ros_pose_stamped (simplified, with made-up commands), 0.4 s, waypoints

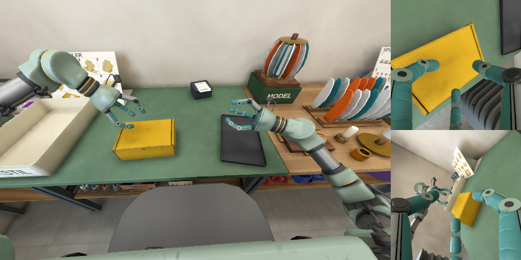R 495 -173 1001, 47 88 3, -3 5 -100, 62, tips 0 -39 147, 34 19 147, -33 19 147. L 502 212 987, 10 -52 -85, 16 -83 53, 62, tips 0 39 146, 34 -19 147, -34 -20 147. Base. Camera 104 -5 1330, 67 -4 -74, -6 -100 0
right_pose: {position: {x: 0.4946, y: -0.1734, z: 1.0011}, orientation: {x: -0.670, y: 0.186, z: -0.158, w: 0.701}}
right_gripper: {position: 0.0616}
right_thumb: {thumb_x: 0.0000, thumb_y: -0.0391, thumb_z: 0.1467}
right_index: {index_x: 0.0336, index_y: 0.0194, index_z: 0.1469}
right_middle: {middle_x: -0.0334, middle_y: 0.0192, middle_z: 0.1468}
left_pose: {position: {x: 0.5016, y: 0.2123, z: 0.9865}, orientation: {x: 0.957, y: 0.093, z: 0.027, w: 0.274}}
left_gripper: {position: 0.0619}
left_thumb: {thumb_x: 0.0000, thumb_y: 0.0388, thumb_z: 0.1461}
left_index: {index_x: 0.0338, index_y: -0.0193, index_z: 0.1466}
left_middle: {middle_x: -0.0339, middle_y: -0.0197, middle_z: 0.1466}
base: {forward: 0.0000, left: 0.0000, turn_left: 0.000}

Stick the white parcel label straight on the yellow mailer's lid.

right_pose: {position: {x: 0.5731, y: -0.0342, z: 0.9732}, orientation: {x: -0.629, y: 0.296, z: -0.022, w: 0.718}}
right_thumb: {thumb_x: 0.0000, thumb_y: -0.0397, thumb_z: 0.1469}
right_index: {index_x: 0.0333, index_y: 0.0200, index_z: 0.1470}
right_middle: {middle_x: -0.0335, middle_y: 0.0192, middle_z: 0.1468}
left_pose: {position: {x: 0.5016, y: 0.2126, z: 0.9864}, orientation: {x: 0.957, y: 0.093, z: 0.027, w: 0.273}}
left_thumb: {thumb_x: 0.0000, thumb_y: 0.0389, thumb_z: 0.1469}
left_index: {index_x: 0.0333, index_y: -0.0192, index_z: 0.1466}
left_middle: {middle_x: -0.0336, middle_y: -0.0198, middle_z: 0.1466}
